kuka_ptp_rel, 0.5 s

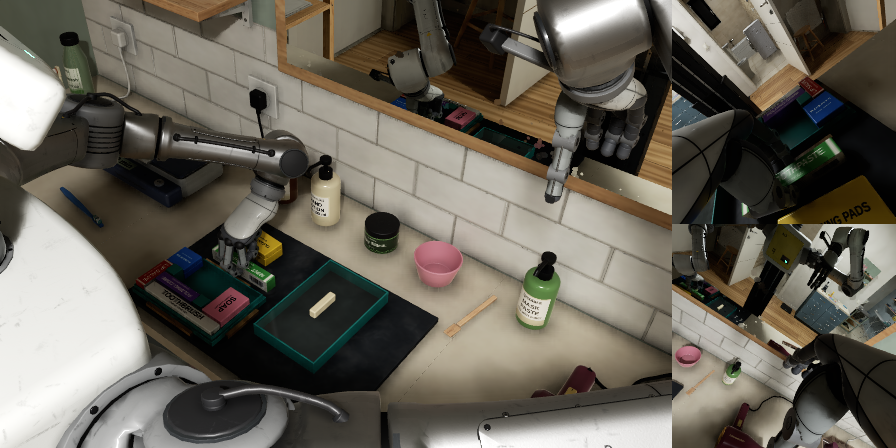R joints 78 65 -38 102 -108 97 -132, 614 -218 520, 0 0 -100, 100 0 0, 104, tips 9 -10 133, 25 112 135, 7 113 135, -11 113 131. L joints 52 45 -66 74 95 -101 -139, 562 337 42, 0 0 -100, 100 8 0, 21, tips 15 -31 134, 26 -68 135, 7 -68 135, -11 -44 71. Torso joints 896. Base. Camera -30 -447 963, 56 51 -65, 68 -73 1

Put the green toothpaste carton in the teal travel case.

R: PTP_REL {A1 0.00, A2 0.04, A3 0.03, A4 0.10, A5 0.03, A6 0.03, A7 0.06}
L: PTP_REL {A1 0.76, A2 2.34, A3 1.23, A4 4.00, A5 1.63, A6 -1.69, A7 2.38}
L: GRIP(4.2)
L: SET_thumb({thumb_x 0.0, thumb_y -7.0, thumb_z -2.4})
L: SET_index({index_x -1.2, index_y 5.5, index_z -2.2})
L: SET_middle({middle_x 0.4, middle_y 3.9, middle_z -1.7})
L: SET_ring({ring_x 0.0, ring_y 0.0, ring_z -3.7})
